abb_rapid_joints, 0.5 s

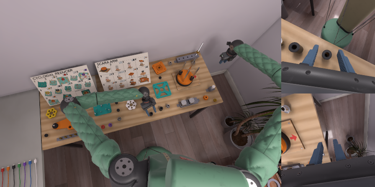R joints 97 43 -123 71 105 -65 4, 936 -437 180, 1 0 -100, 33 -94 0, 28. L joints 62 51 -95 117 -78 68 93, 483 118 70, -52 -37 -77, -57 82 0, 52. Torso joints 788. Base. Camera 170 178 1329, 35 3 -94, 8 -100 0
T_ROB_R: MoveAbsJ [97.4,42.8,-122.6,71.1,104.5,-65.3,4.3], vmax, fine, tool0;
T_ROB_R: g_MoveTo 27.7;
T_ROB_L: MoveAbsJ [61.9,50.6,-94.9,117.2,-78.2,68.3,92.8], vmax, fine, tool0;
T_ROB_L: g_MoveTo 51.8;
Set_torso [787.9];
Set_base [0.0,0.0,0.0];

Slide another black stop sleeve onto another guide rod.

T_ROB_L: MoveAbsJ [60.3,49.9,-95.2,115.3,-78.3,67.8,90.6], vmax, fine, tool0;
